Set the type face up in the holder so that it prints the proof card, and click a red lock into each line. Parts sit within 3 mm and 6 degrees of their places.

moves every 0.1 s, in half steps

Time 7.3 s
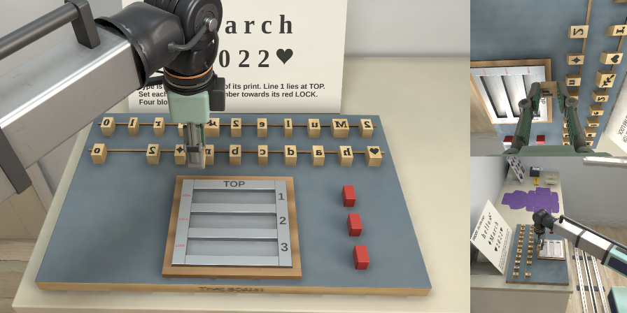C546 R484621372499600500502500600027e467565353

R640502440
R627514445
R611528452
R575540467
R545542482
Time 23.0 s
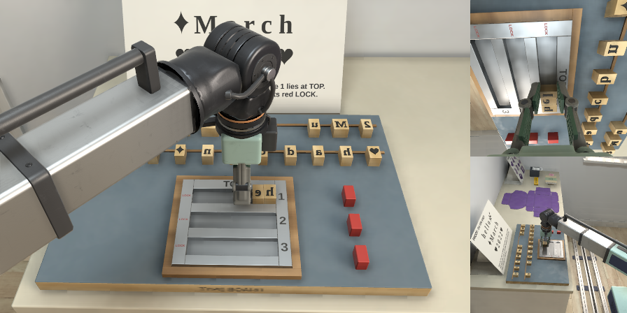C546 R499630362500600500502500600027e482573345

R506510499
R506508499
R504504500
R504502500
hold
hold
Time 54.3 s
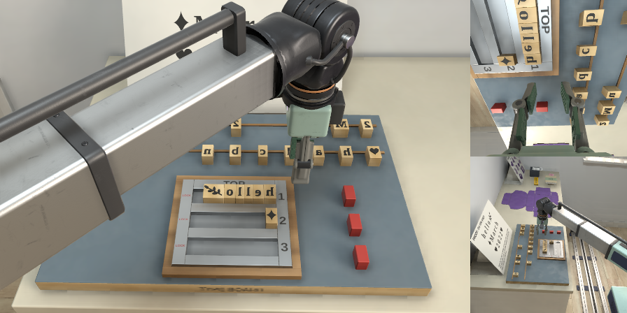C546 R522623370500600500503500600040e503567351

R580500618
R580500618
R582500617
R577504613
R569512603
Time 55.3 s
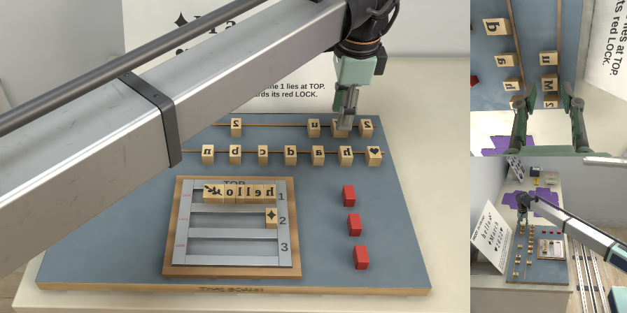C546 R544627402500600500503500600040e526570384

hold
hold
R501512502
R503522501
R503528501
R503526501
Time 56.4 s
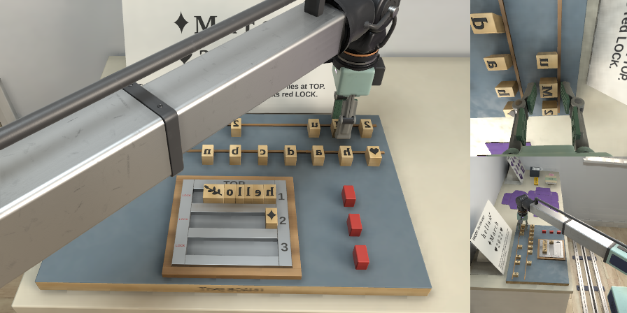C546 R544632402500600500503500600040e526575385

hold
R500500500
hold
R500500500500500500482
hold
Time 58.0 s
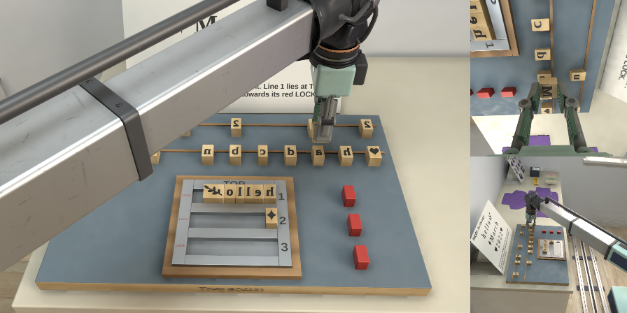C546 R530621385500600500503500600027e512565367

R399500378
R399500378
R399500378
R404506382
R414518392
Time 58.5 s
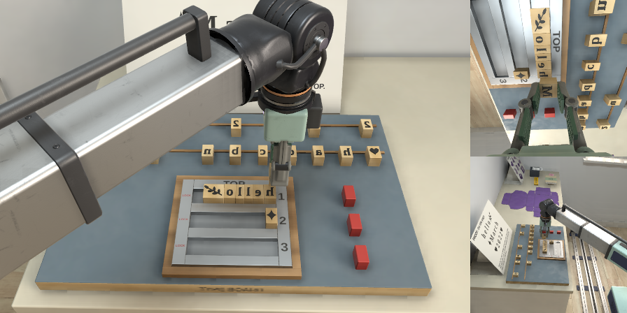C546 R511621361500600500503500600027e493565344

R434532415
R462542448
R484540475
R495528491
hold
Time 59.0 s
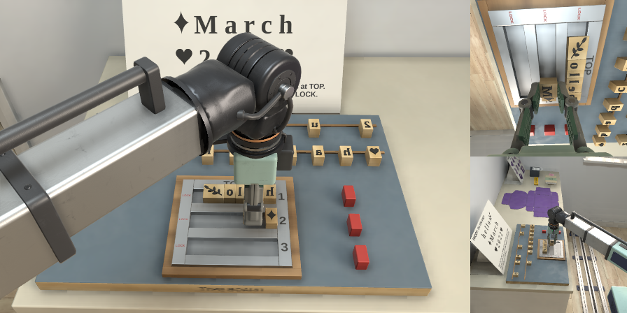C546 R503627351500600500503500600027e485571334

hold
hold
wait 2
R503504501
R503508501
R504514500
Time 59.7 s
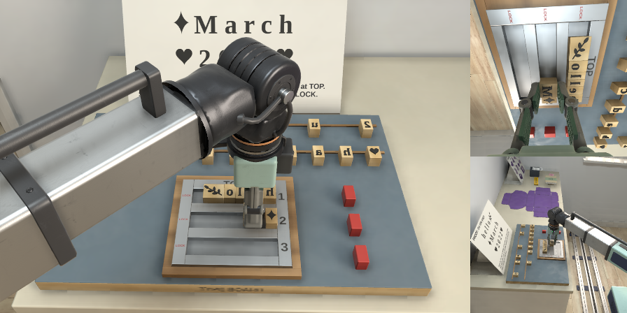C546 R503628351500600500503500600027e485571334

R504516500
R506514499
R506512499
R507508501
R507506501
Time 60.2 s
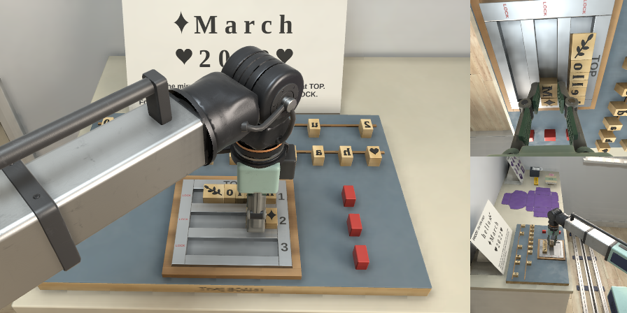C546 R504631351500600500503500600027e486574334

hold
hold
hold
R502502499500500500510
R502502499500500500507
hold
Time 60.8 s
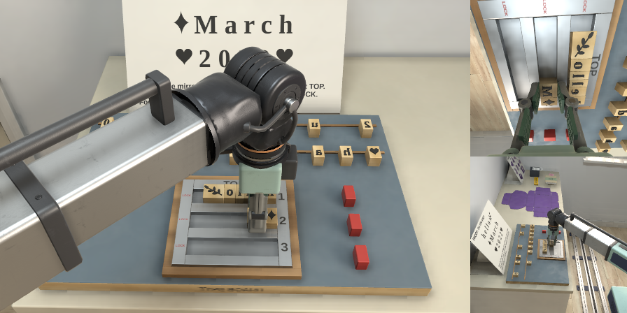C546 R505631351500600500503500600033e486574334

hold
hold
hold
R501488502
R501468502
R513452520
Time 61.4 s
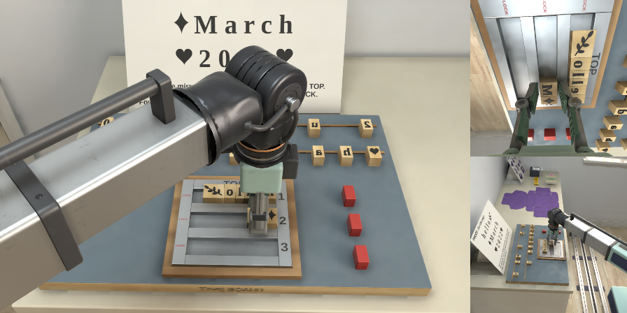C546 R505630351500600500503500600034e486573334

R536450548
R561462580500500500506
R578478603
R586490612
R588496616
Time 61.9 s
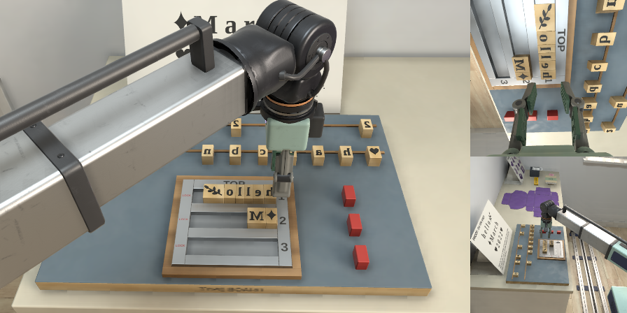C546 R515623364499600500503500600040e497567347

R586504612
R580510602
R565520583
R547526559
R527526535
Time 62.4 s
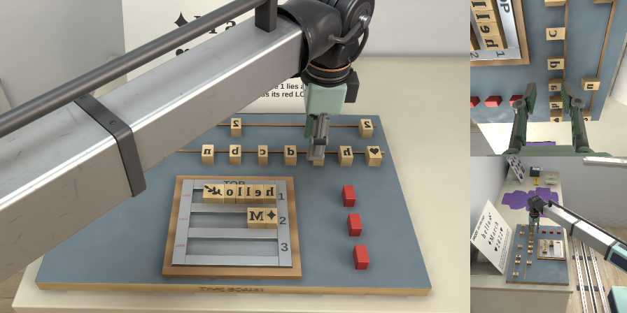C546 R529625383499600500503500600040e511569366

hold
hold
hold
hold
R500512500
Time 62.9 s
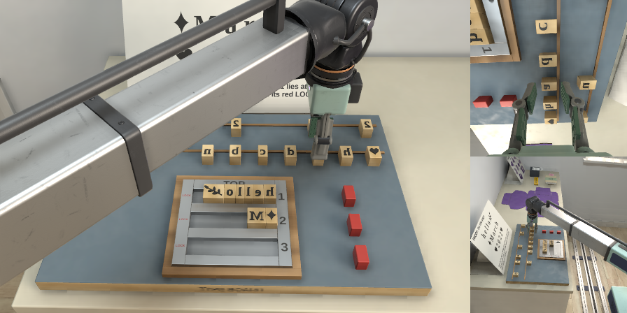C546 R531627385500600500503500600040e513571368

R501522502
R501528502
R501528502
R500520500
R500512500
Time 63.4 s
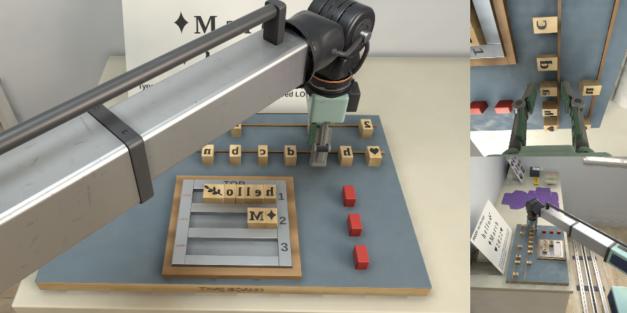C546 R531632385500600500503500600040e513575368

R500506500
hold
R500502500500500500496
hold
hold
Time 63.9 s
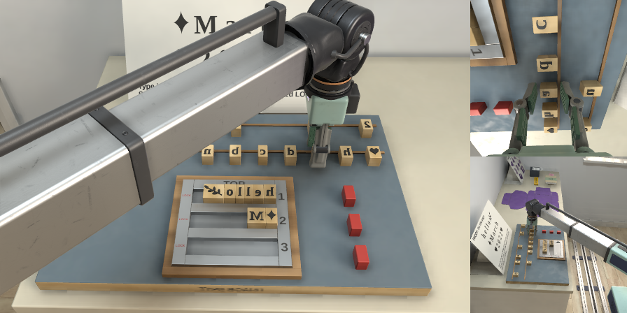C546 R531633385500600500503500600036e513575368

hold
R500500500500500500482
hold
hold
hold
R500488500
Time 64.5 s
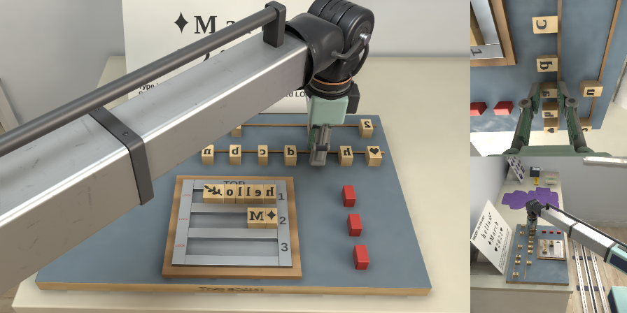C546 R531633385500600500503500600027e513575368

R500466500
R489444488
R466430468
R441436444
R418456422
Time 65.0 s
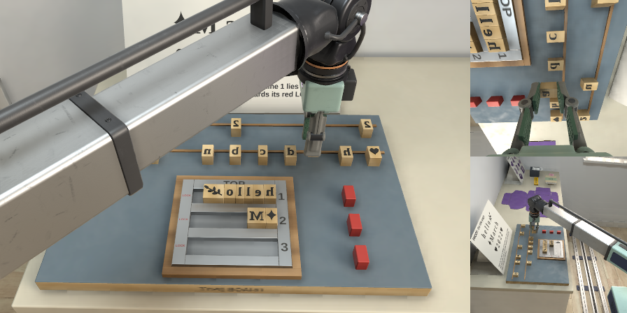C546 R526622380500600500503500600027e509567364

R403478408
R396494400
R392498398
R391500396
R400506403
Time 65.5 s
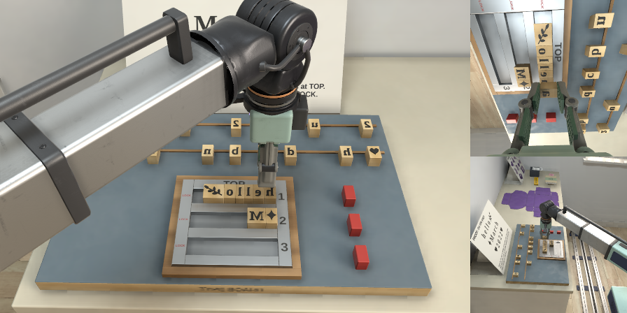C546 R506621361500600500503500600027e490565346

R413522414
R436534435
R463542459
R484538479
hold
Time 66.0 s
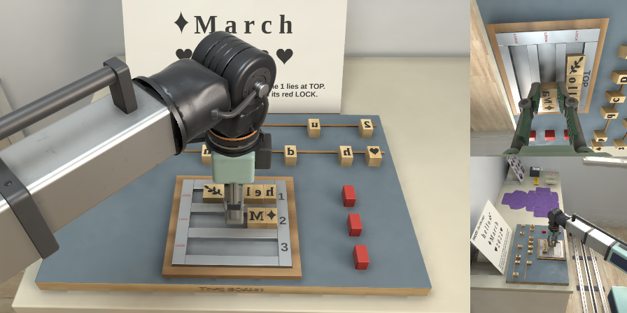C546 R496627351500600500503500600027e478570334

R499512498
hold
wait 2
R500502500
R502506499
R503510501
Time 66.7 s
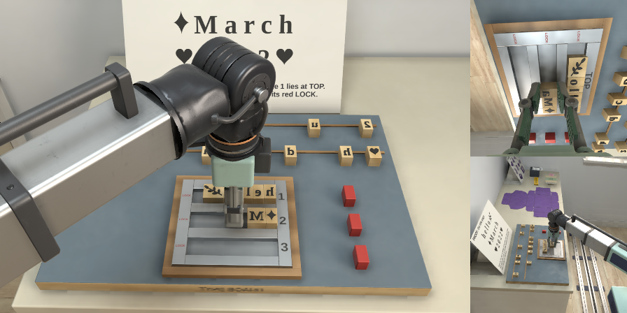C546 R496628351500600500503500600027e478571334

R504512500
R504514500
R504514500
R506514499
R507510501
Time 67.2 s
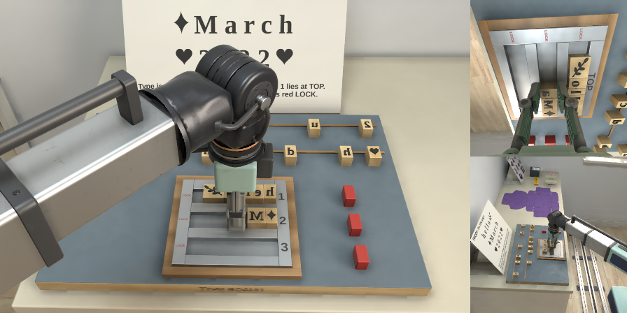C546 R497631351500600500503500600027e479573334

hold
R504502500
hold
hold
hold
R502500499500500500510
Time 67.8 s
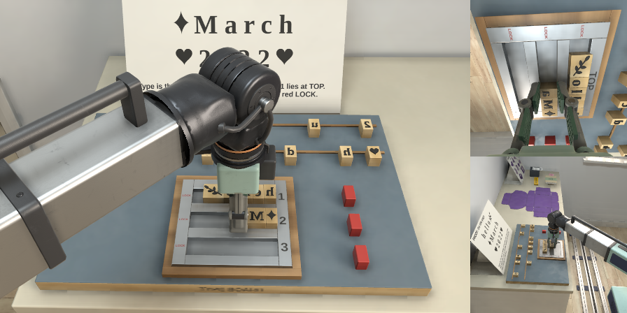C546 R498631351500600500503500600027e480574334

R502500499500500500507
hold
hold
R498498501
R499480503
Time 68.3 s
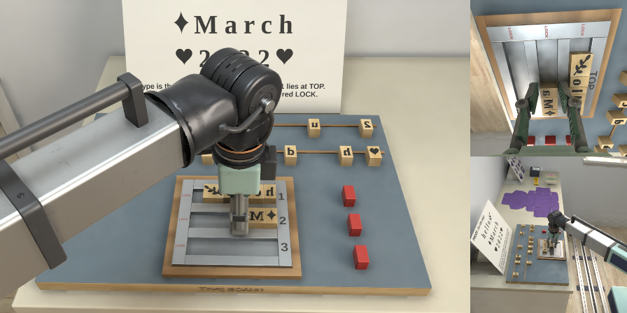C546 R498631351500600500503500600034e480574334

R495460507
R476450534
R454454565500500500506
R432470595
R421484613
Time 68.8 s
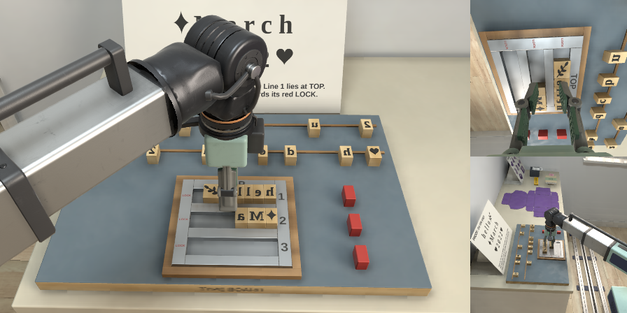C546 R493624358500600500503500600038e476568340

R417494618
R416498620
R414500621
R414500621
R414500621
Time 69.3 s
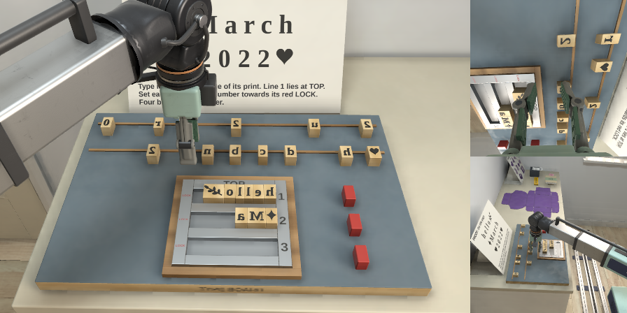C546 R477623381500600500503500600040e462567361

R415502619
R420506611
R429514599
R447522573
R466528549
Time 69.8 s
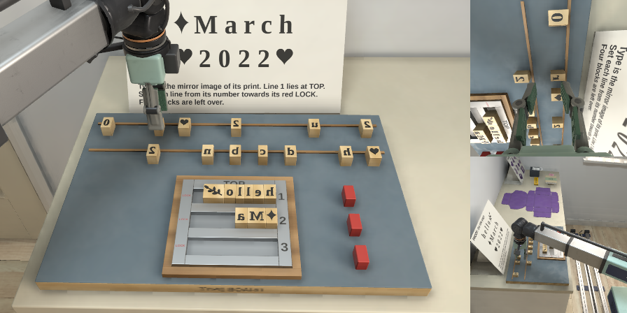C546 R462625401500600500503500600040e451568379

R481524524
hold
R497506504
hold
hold
R501510502
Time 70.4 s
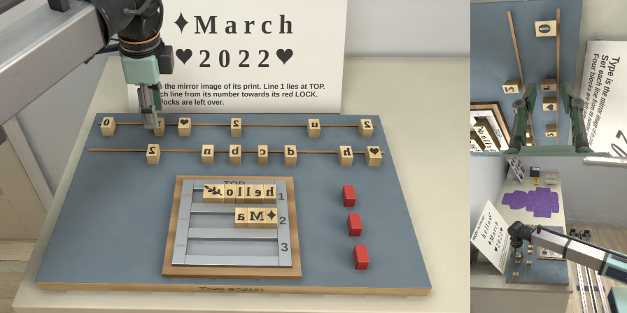C546 R460628404500600500503500600040e449571382

R503520501
R503528501
R502528499
R502520499
R500512500
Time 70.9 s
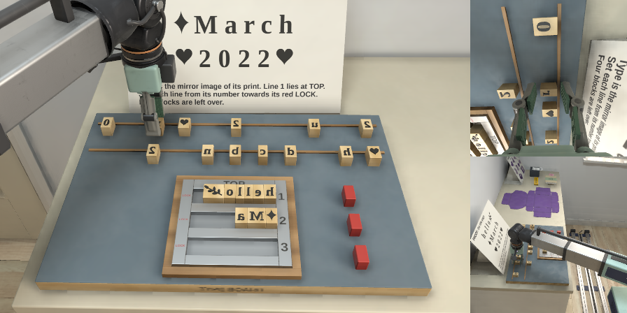C546 R460632404499600500503500600040e449575382

R500506500
hold
R500502500500500500496
hold
hold
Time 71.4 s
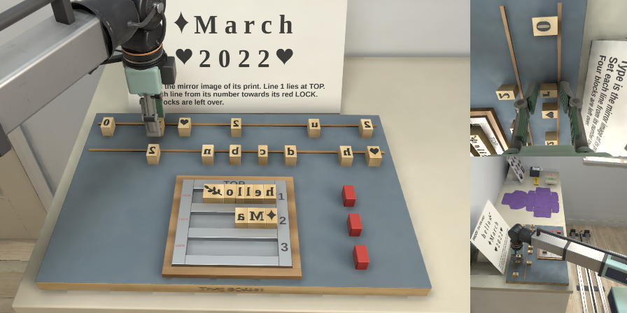C546 R460633404500600500503500600036e449575382

hold
R500500500500500500482
hold
hold
hold
R500488500
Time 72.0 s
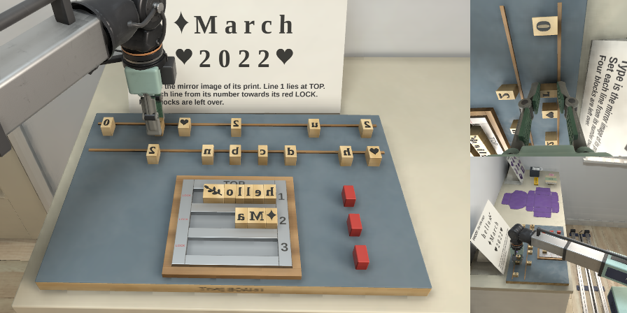C546 R460633404500600500503500600027e449575382

R500466500
R508444486
R523430460
R541436426
R558458399
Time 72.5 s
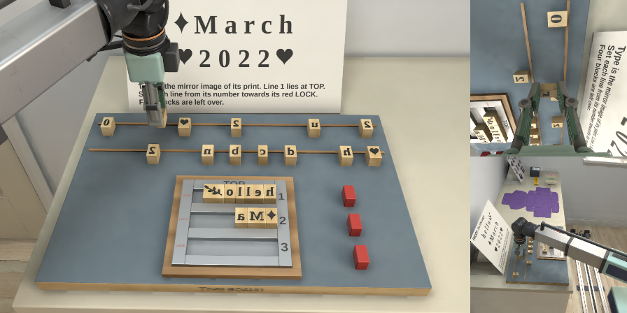C546 R464622398499600500502500600027e451567378

R566478381
R571494373
R574498369499500498500
R575498368
R575500368
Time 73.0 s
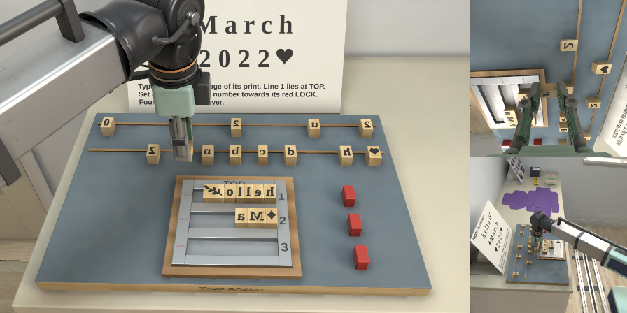C546 R478621374500600500502500600027e462565356

R575500368
R570508376
R564520389
R550534417
R533542449
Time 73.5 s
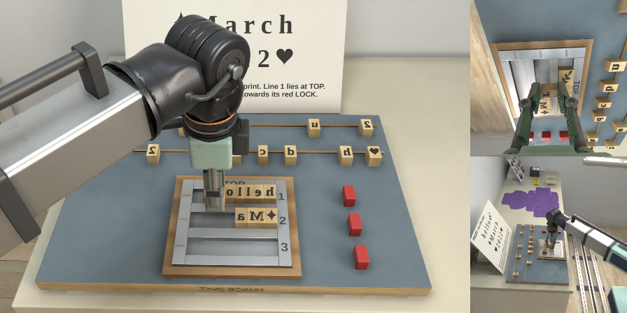C546 R490624353500600500503500600027e472567336

R519538476
R507526492
hold
hold
hold
hold
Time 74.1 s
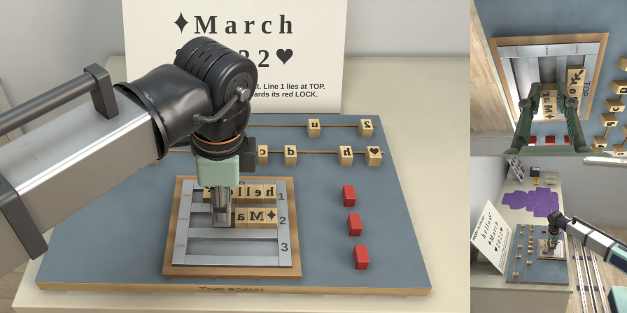C546 R492628351500600500502500600027e474571333

hold
R502504499
R503508498
R504514500
R504514500
R504514500
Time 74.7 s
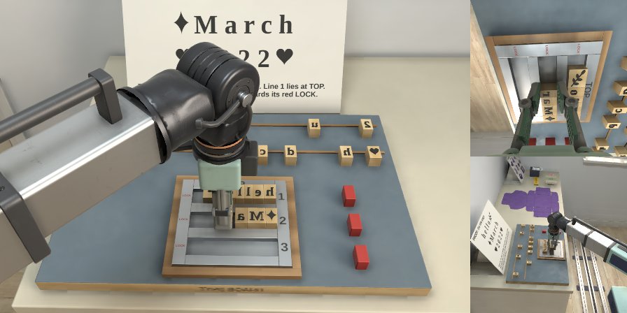C546 R492630351500600500502500600027e474573333

R506512499
R506510499
R507506501
hold
hold
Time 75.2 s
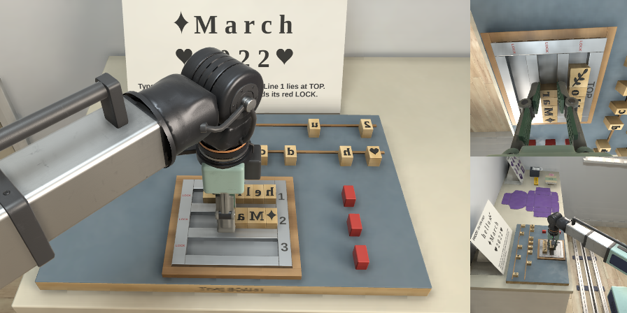C546 R493631351500600500502500600027e476574333

hold
R500500500500500500510
R500500500500500500507
hold
R500500500
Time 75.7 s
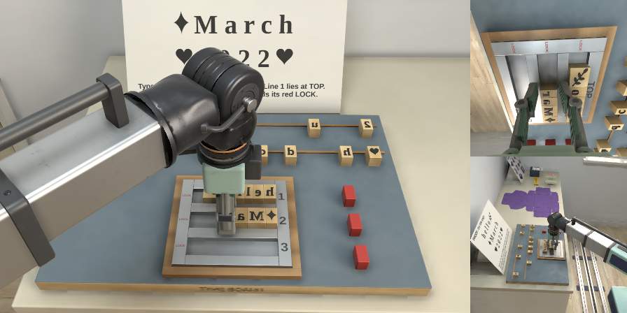C546 R493631351500600500502500600034e476574333

R500496500
R502476503
R505454513
R520448548
R535458588500500500506
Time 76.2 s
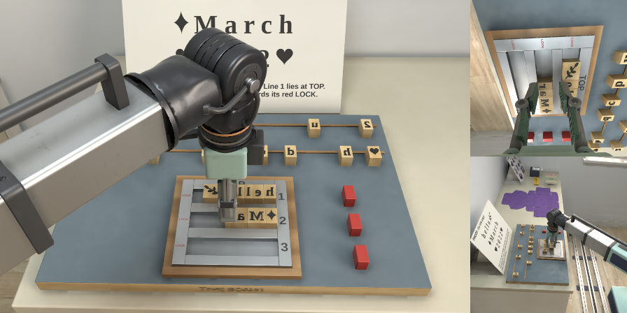C546 R495625354500600500502500600034e476570335

R549474624
R556488641
R555500639
R550512630
R539522598
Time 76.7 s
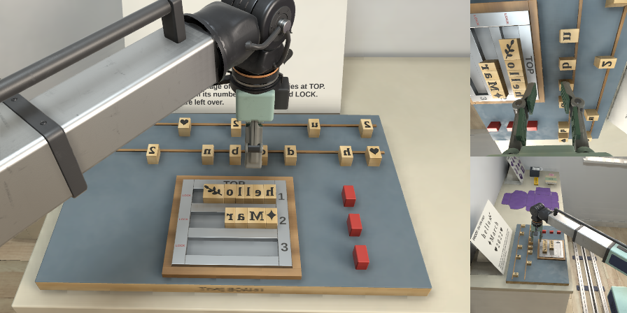C546 R505624379500600499503501600040e487567359

R526528568
R513524536
hold
hold
hold
